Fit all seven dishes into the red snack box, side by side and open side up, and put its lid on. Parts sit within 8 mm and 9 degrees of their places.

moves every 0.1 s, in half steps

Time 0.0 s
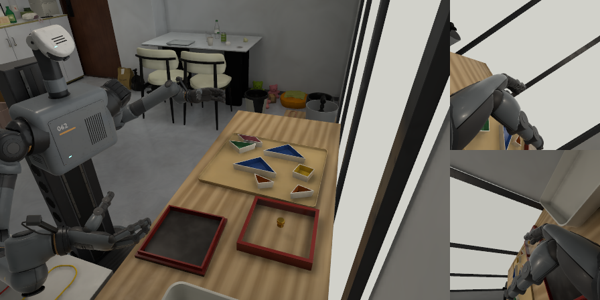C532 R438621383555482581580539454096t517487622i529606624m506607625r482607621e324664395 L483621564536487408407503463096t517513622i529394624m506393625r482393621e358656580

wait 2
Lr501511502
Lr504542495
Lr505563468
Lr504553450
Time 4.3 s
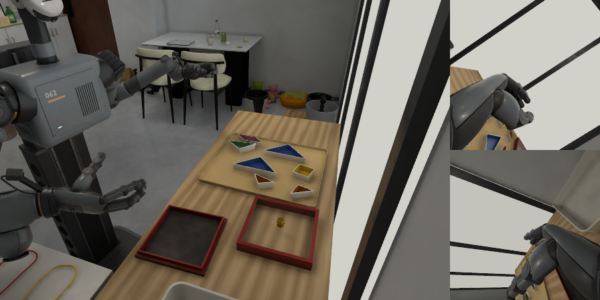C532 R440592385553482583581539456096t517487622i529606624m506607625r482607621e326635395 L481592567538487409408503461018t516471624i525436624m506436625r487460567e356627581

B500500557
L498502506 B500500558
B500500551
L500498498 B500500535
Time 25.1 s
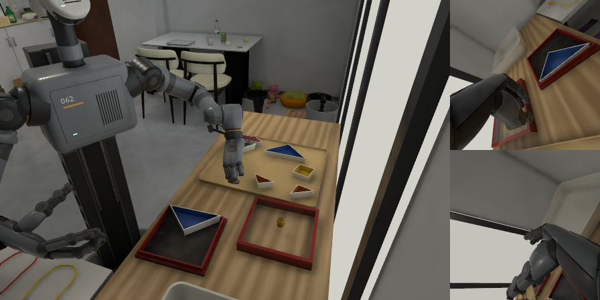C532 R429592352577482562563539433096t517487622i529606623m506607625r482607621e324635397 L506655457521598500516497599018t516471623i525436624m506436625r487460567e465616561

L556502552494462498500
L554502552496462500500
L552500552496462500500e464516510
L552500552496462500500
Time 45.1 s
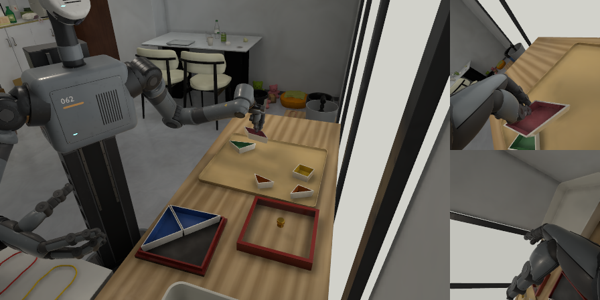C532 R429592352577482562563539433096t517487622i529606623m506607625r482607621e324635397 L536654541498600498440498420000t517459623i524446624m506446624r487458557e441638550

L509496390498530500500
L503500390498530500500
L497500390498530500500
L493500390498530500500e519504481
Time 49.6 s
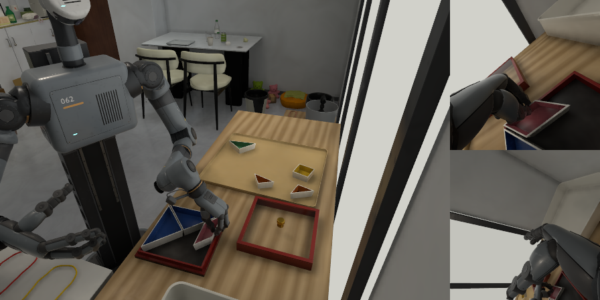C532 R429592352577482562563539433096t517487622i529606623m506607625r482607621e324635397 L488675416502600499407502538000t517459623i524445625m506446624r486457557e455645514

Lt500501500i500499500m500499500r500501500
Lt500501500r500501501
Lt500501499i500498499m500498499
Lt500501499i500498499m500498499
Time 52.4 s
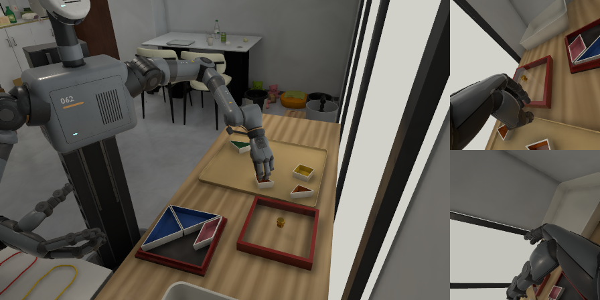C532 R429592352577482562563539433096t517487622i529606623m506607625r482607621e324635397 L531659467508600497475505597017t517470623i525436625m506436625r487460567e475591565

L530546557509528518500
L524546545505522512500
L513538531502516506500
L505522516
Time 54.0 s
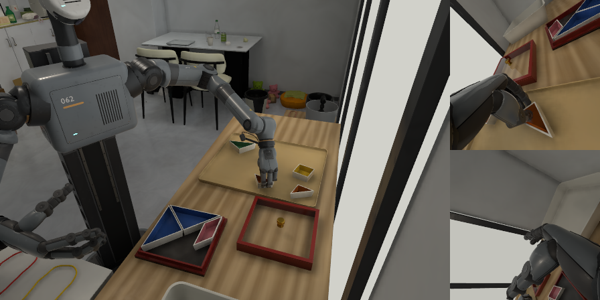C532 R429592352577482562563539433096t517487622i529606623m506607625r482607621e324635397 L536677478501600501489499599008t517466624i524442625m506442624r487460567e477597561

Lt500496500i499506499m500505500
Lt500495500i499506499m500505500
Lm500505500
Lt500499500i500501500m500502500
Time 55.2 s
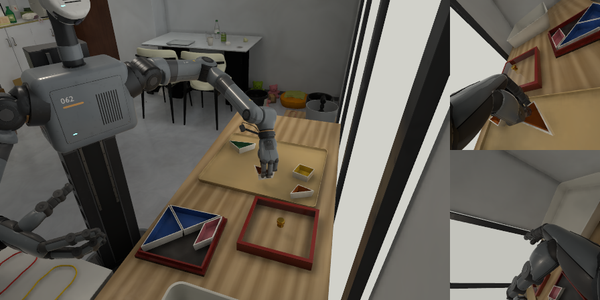C532 R429592352577482562563539433096t517487622i529606623m506607625r482607621e324635397 L536667478501600501489499599000t517460622i524447624m506448624r487460561e477590563

L500490500r500500497
hold
hold
L492488492500504500500r500499498
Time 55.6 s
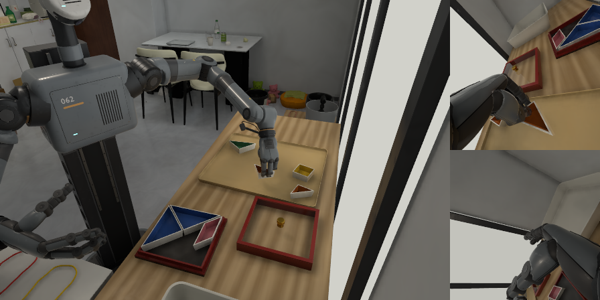C532 R429592352577482562563539433096t517487622i529606623m506607625r482607621e324635397 L536665478501600501489499599000t517460622i524447624m506448624r487460558e478589563

L481472483500510500500
L465460467500518500500
L448456452500526500500t506466481r500498499
L437460439500532500500
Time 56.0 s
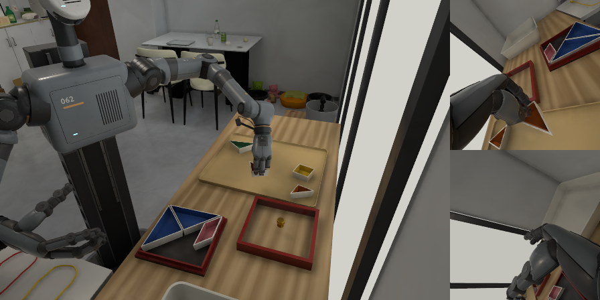C532 R429592352577482562563539433096t517487622i529606623m506607625r482607621e324635397 L527657469501600501505499600000t517460622i524447624m506448624r486458556e479586563

L431470433500536500500
L429484431500536500500
L427494431498536502500
L427498431498538502500
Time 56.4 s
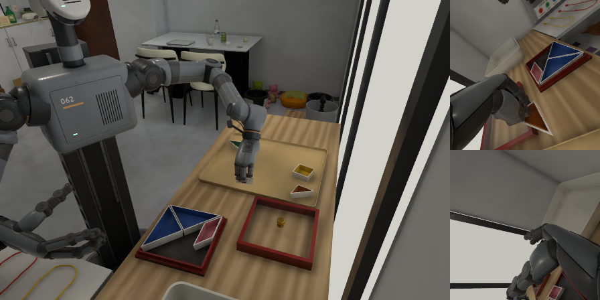C532 R429592352577482562563539433096t517487622i529606623m506607625r482607621e324635397 L513654456501600500528499596000t517460622i524447624m506448624r486457556e483590556

L427498431500538502500
L427498431500536500500
L429498431498536500500
L429498431498538502500
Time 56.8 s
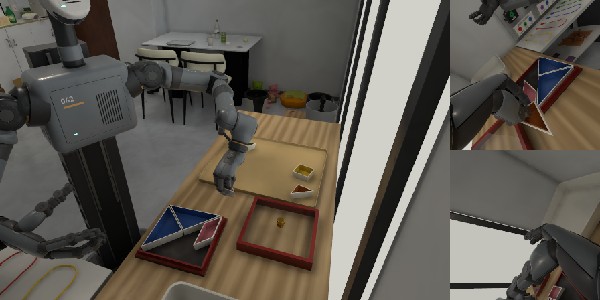C532 R429592352577482562563539433096t517487622i529606623m506607625r482607621e324635397 L495654439500600500557500582000t517460622i524447624m506448624r486457556e489599545

L427498433500538502500
L427500433500536500500
L429502431500536500500
L429508431500536502500
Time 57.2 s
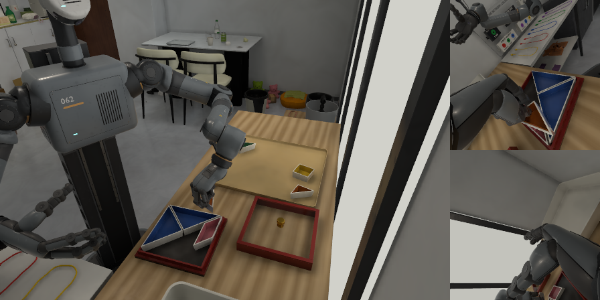C532 R429592352577482562563539433096t517487622i529606623m506607625r482607621e324635397 L479654424500600501577500563000t517460622i524447624m506448624r486457556e492608527

L429518433498536502500
L435532439498532500500
L444542446500528500500
L458540462500520500500
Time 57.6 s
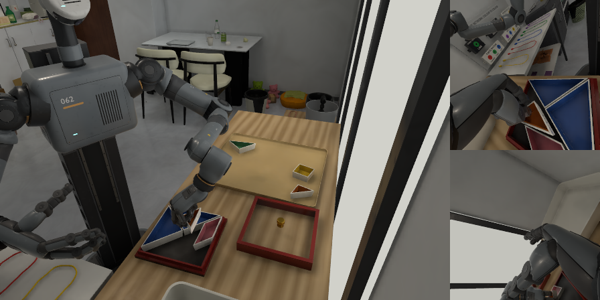C532 R429592352577482562563539433096t517487622i529606623m506607625r482607621e324635397 L466662412499600501590500544000t517460622i524447624m506448624r486457556e491614508

L473530475498514500500
L488514489
Li498521489m500516491
hold
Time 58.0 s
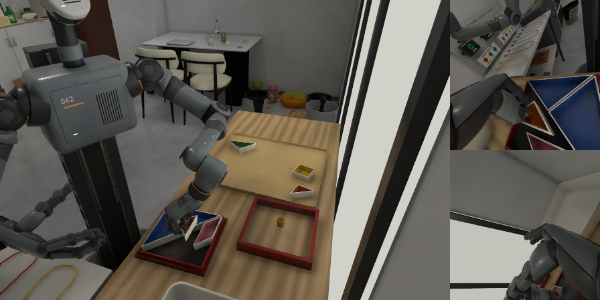C532 R429592352577482562563539433096t517487622i529606623m506607625r482607621e324635397 L464665409500600500592500540000t517460622i524447624m506448624r486457556e490616503

hold
L504502500
L508506500502498500500
L510510502502496500500
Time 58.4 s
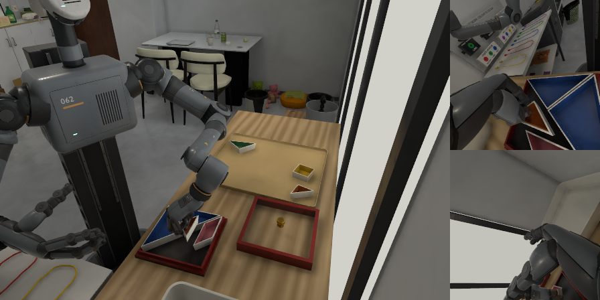C532 R429592352577482562563539433096t517487622i529606623m506607625r482607621e324635397 L465666409500600501591500541000t517460622i524447624m506448624r486457556e490616503

L510512502
L506516502500498498500
L500520500
L498526500
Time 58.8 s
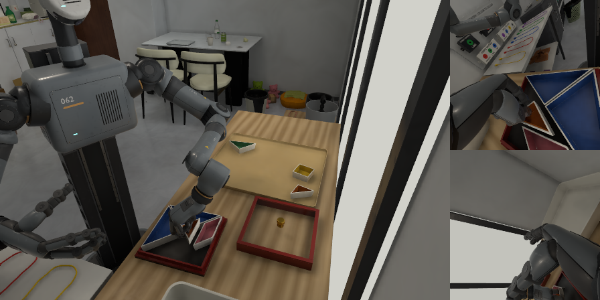C532 R429592352577482562563539433096t517487622i529606623m506607625r482607621e324635397 L466670409500600501591499542000t517460622i524447624m506448624r486457556e489617504

L500530500
L504530504
L506526510
L506520510
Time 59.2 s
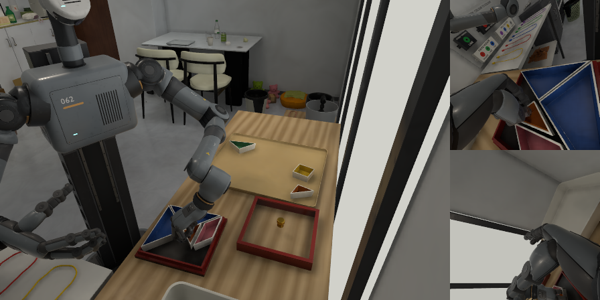C532 R429592352577482562563539433096t517487622i529606623m506607625r482607621e324635397 L467676410500600501591499542000t517460622i524447624m506448624r486457556e488619504

L506512508
L504506506
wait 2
L498498500
Lt504474487i499517492m500513493
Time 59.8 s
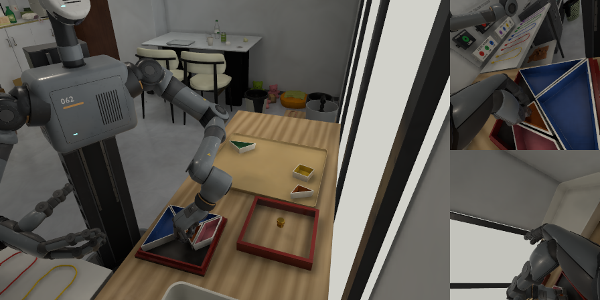C532 R429592352577482562563539433096t517487622i529606623m506607625r482607621e324635397 L467677412500600501591499542000t517460622i524447624m506448624r486457556e488619505

Lt501491497i500506498m500504498
Lt500501500i500499500m500499500
Lt500501500i500499500
Lt500501500i500498500m500498500
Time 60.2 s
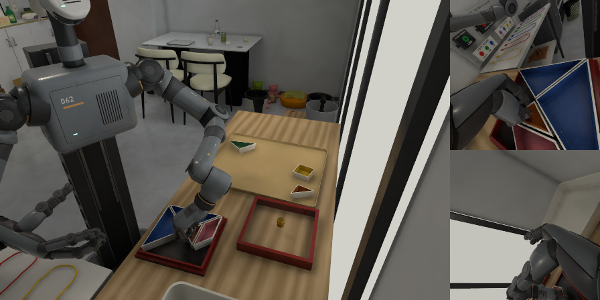C532 R429592352577482562563539433096t517487622i529606623m506607625r482607621e324635397 L467677412500600501591499542001t517463623i524446625m506446624r486457556e488619505

Lt500501500i500498500m500498500
Lt500505500i501494500m500493500r500501502
Lt500508500i501492500m500491500r500501505
Lt500506500m500493500r500501505
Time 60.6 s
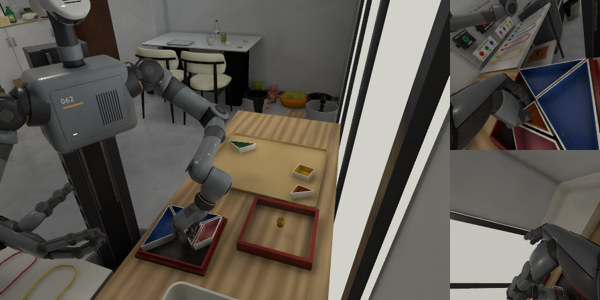C532 R429592352577482562563539433096t517487622i529606623m506607625r482607621e324635397 L467677411501600501591499542007t517465623i525442624m506442624r486458557e488619505

Lr500501505
L500498500r500501505
L500480500r500501505
L502458502
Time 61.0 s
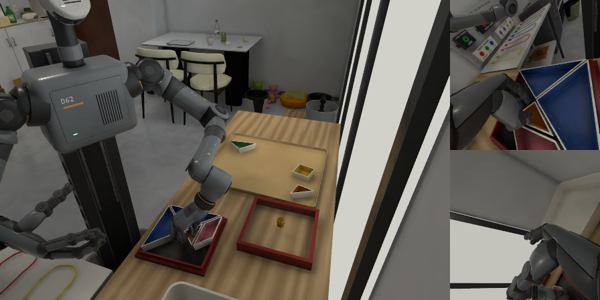C532 R429592352577482562563539433096t517487622i529606623m506607625r482607621e324635397 L467676411500600501591499542017t517470623i525437625m506436624r487459565e488619505

L510434506500496500500
L520418511498492500500
L543422524494486498500
L564442535488478495500
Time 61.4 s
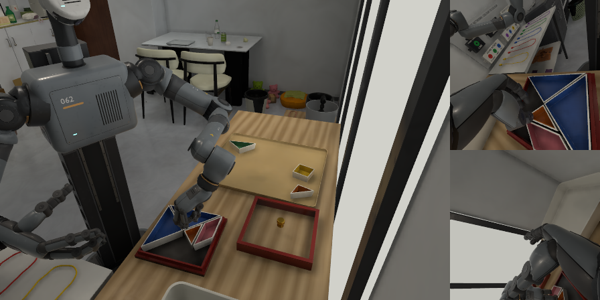C532 R429592352577482562563539433096t517487622i529606623m506607625r482607621e324635397 L472660414501600499588499547017t517470623i525436625m506436624r487459566e492613511

L572468541484474491500e506470584
L572488541480474489500e498474586
L570498539477474487500
L570502539479474487500
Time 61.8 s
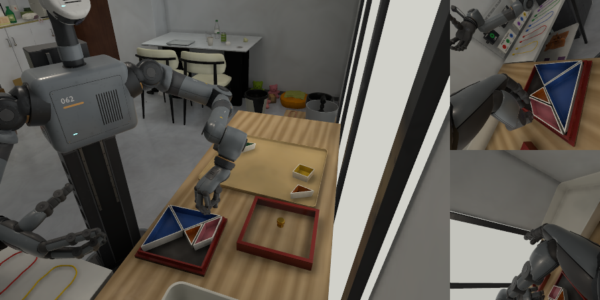C532 R429592352577482562563539433096t517487622i529606623m506607625r482607621e324635397 L488655422511598485577501564017t517470623i525436625m506436624r487459566e491608529

L576502541482472489500
L584502544486470491500
L590502546492468494500
L592502546496466498500
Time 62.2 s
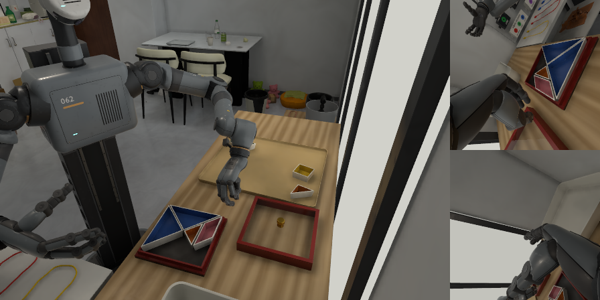C532 R429592352577482562563539433096t517487622i529606623m506607625r482607621e324635397 L504655430521595478564504577017t517470623i525436625m506436624r487459566e488604543

L592500546496466500500
L592500546496468500500
L594502548496468500500
L594502546498468500500e497486514
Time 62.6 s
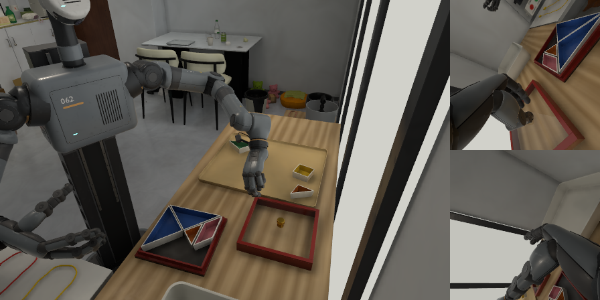C532 R429592352577482562563539433096t517487622i529606623m506607625r482607621e324635397 L527655441526595481540507591017t517470623i525436625m506436624r487459566e485601549

L592500544500468506500e502488504
L588500542503468512500e508494492
L582502539507472518500
L575506533509474524500
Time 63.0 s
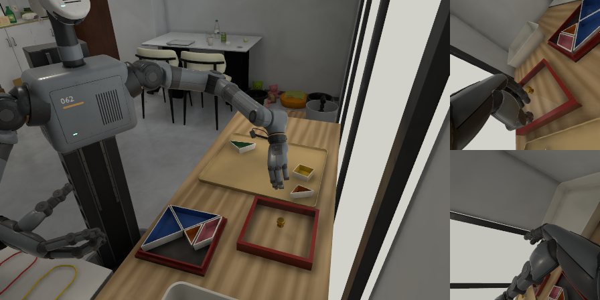C532 R429592352577482562563539433096t517487622i529606623m506607625r482607621e324635397 L546656451522597489517508598017t517470623i525436625m506436624r487459566e487599547

L573510531509476526500
L571518531509478524500
L569534531509478522500
L565548529507476518500
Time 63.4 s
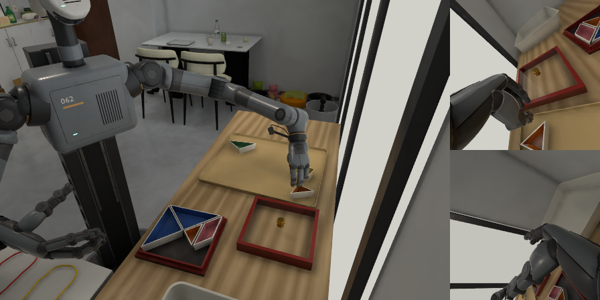C532 R429592352577482562563539433096t517487622i529606623m506607625r482607621e324635397 L562660459505600498498503600017t517470623i525436625m506436624r487459566e492602536

L551546524504482510500
L535536517504488504500
L516520509502494500500
hold
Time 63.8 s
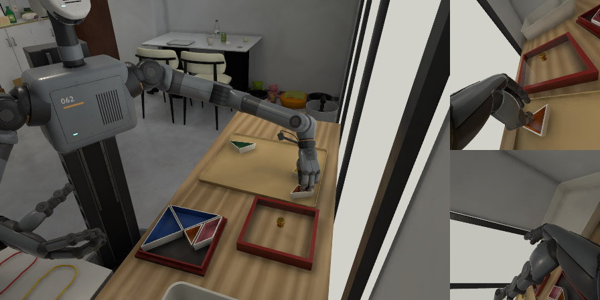C532 R429592352577483562563539433096t517487622i529606623m506607625r482607621e324635397 L570668462499600500488500599017t517470623i525436625m506436624r487459566e494605528

hold
hold
hold
hold
L504506504500498500500
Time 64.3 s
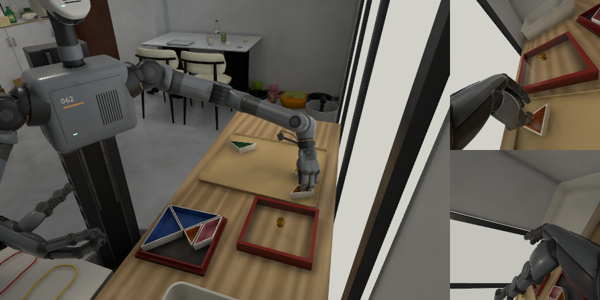C532 R429592352577482562563539433096t517487622i529606623m506607625r482607621e324635397 L570668463500600500488500599017t517470623i525436625m506436624r487459566e493605528

L506516506500496500500t500499500i500501500m500501500
L506526504t501496499i500502499m500502499
L502534502500498500500t500499500i500502500m500502500
L500532498t500497500i500504500m500504500
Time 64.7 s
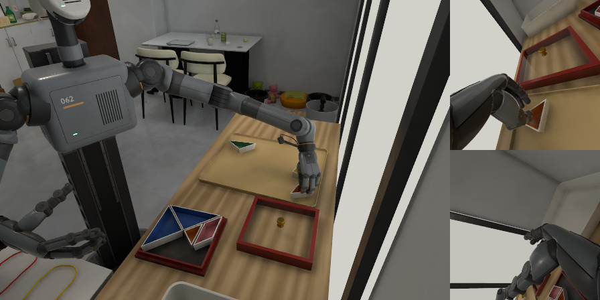C532 R429592352577482562563539433096t517487622i529606623m506607625r482607621e324635397 L571673464500600500486500599013t517468623i525438624m506438624r487459566e493606526

L498524500t500499501
Lt500498501i500504500m500504500
Lt500497500i500504500m500504500
L500500500t500496500i500504500m500504500
